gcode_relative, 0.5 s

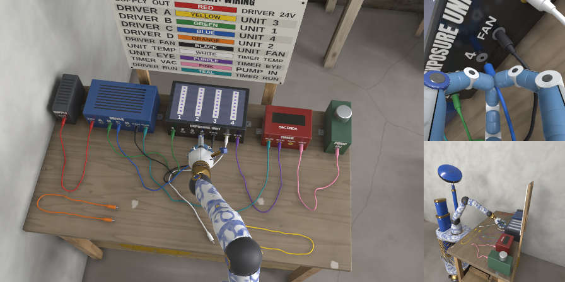R 674 203 53, 81 10 -57, -57 -7 -82, 2, tips 0 -9 131, 8 2 134, -8 2 134. Base. Camera 45 97 1478, 41 4 -91, 12 -99 0

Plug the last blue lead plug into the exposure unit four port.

G91 G1 X7.5 Y2.0 Z-1.6 A0.7 B-2.1 C-0.2 S0.0
M100 (base) -0.3 0.0 0.0
